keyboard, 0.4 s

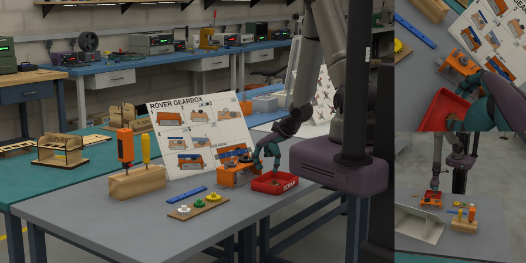R 224 562 1766, 0 100 0, -76 0 66, 46, tips 15 16 124, 24 77 125, 6 78 126, -10 41 62, -22 40 56. Base. Camera 1523, 0 24 97, 100 2 0

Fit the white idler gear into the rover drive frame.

> a76 r5 s56 z2 ring 0 0 1 little -1 0 1
